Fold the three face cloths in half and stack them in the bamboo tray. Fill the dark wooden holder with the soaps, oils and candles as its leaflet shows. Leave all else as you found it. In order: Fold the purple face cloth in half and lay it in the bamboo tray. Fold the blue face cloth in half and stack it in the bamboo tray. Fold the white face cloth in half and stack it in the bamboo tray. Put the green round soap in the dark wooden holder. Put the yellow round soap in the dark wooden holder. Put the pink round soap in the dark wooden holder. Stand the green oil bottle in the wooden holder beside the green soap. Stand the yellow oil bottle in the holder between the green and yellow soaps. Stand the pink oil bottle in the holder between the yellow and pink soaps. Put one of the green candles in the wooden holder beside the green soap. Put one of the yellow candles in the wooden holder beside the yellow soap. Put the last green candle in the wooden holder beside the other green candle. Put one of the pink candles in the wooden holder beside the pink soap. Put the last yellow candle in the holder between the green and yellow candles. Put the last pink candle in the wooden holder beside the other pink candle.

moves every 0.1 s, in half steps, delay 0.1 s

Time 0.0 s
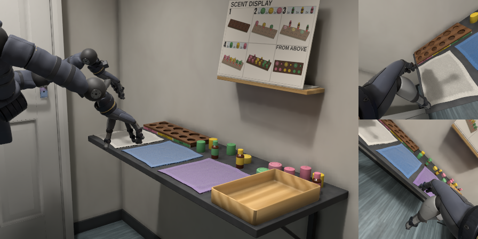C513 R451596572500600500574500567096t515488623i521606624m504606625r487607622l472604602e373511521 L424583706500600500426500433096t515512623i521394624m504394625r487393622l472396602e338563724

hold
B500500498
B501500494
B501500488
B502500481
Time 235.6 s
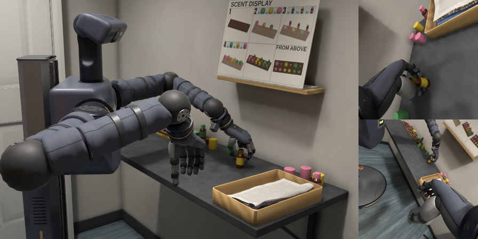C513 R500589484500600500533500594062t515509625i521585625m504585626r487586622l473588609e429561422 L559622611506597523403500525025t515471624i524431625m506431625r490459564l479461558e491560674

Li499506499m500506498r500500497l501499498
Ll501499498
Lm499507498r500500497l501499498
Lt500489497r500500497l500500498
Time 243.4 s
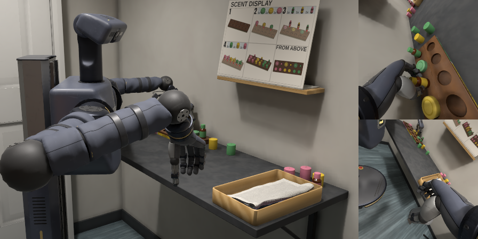C513 R500589484500600500533500594062t515509625i521585625m504585626r487586622l473588609e429561422 L511618720516597518426500567023t515471624i524433625m506432625r490457556l478458551e416570697

L500504500
L500502500
hold
hold
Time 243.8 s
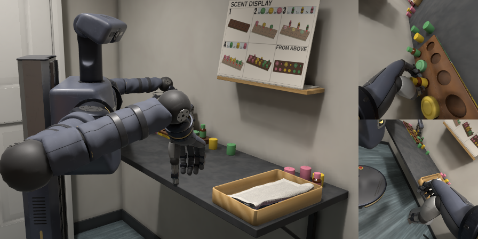C513 R500589484500600500533500594062t515509625i521585625m504585626r487586622l473588609e429561422 L511618720516597518426500567023t515471624i524434625m507433625r490457556l478458551e416570697

L500502500t500494498i499502499m500503499
Lt501500500i500501500m500501500
Lt500502500i500498500m500498500
Lt500503500i500497500m500497500
Li500497500m500497500
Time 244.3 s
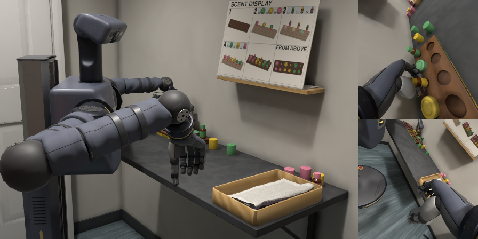C513 R500589484500600500533500594062t515509625i521585625m504585626r487586622l473588609e429561422 L511619720516597518426500567026t515473624i524433625m507432625r490457556l478458551e416570697

hold
Lt500504500i500498500m500498500r500501502l500501502
Li500498500r500501503l500501503
Lr500502507l501502506
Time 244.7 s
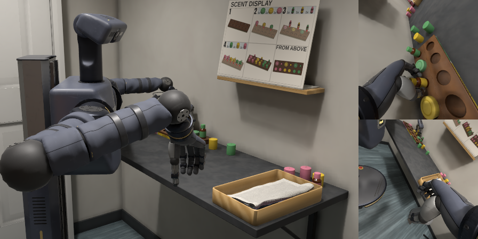C513 R500589484500600500533500594062t515509625i521585625m504585626r487586622l473588609e429561422 L511619720516597518426500567033t515477624i524429625m507428625r490458557l478459552e416570697

Li500499500r500500505l500501504
Lt500503500i500497500m500498500r500501503
Lr500500502l500500502
L500498500r500500502
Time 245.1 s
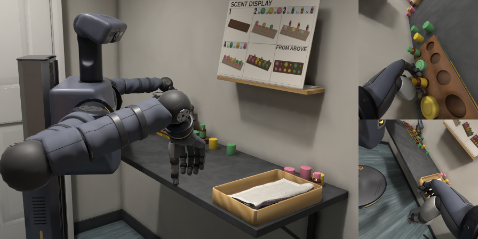C513 R500589484500600500533500594062t515509625i521585625m504585626r487586622l473588609e429561422 L511619720516597518426500567038t515480624i524426625m507427625r490459562l478460557e416570697

Lr500500502
L500494500m500499500r500500502l501500501
L498490499r500500502
L498484499t500501500r500500502l500500501
